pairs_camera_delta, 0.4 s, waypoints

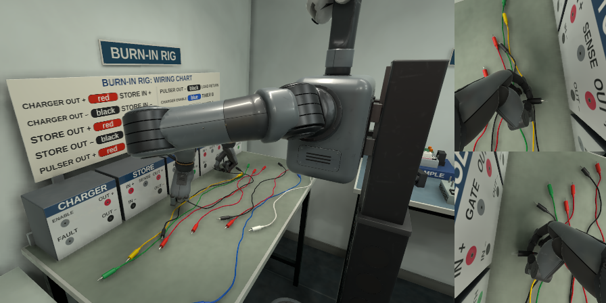R -37 92 1130, -56 83 8, 68 40 61, 0, tips 15 35 107, 25 55 109, 6 45 63, -14 43 56. L -178 169 906, -9 56 83, 8 -82 56, 0, tips 14 -37 106, 25 -57 108, 6 -45 64, -14 -42 57. Base. Camera 495, 0 -94 -33

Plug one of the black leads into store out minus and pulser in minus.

R: position x=-15 y=-1 z=+10 rotation rx=-0.5 ry=+2.6 rz=+2.6 grip=+1 thumb thumb_x=+3 thumb_y=+8 thumb_z=-3 index index_x=-1 index_y=-8 index_z=-4 middle middle_x=+0 middle_y=+0 middle_z=+0 ring ring_x=+0 ring_y=+0 ring_z=+0 | L: position x=-17 y=+0 z=+9 rotation rx=+1.6 ry=-2.8 rz=-0.4 thumb thumb_x=+6 thumb_y=-14 thumb_z=-7 index index_x=-1 index_y=+14 index_z=-9 middle middle_x=+0 middle_y=+0 middle_z=+0 ring ring_x=+0 ring_y=+0 ring_z=+0 | base forward=+0 left=+0 turn_left=+0.0
